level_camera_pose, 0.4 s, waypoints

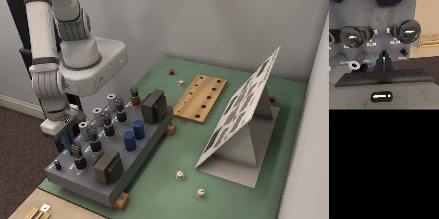R -325 667 680, 0 100 0, -44 0 -90, 5. Base. Camera 795, -3 62 78, 100 6 0
R419667420500600500456500410005 B500500500

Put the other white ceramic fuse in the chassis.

R419667420500600500456500410016
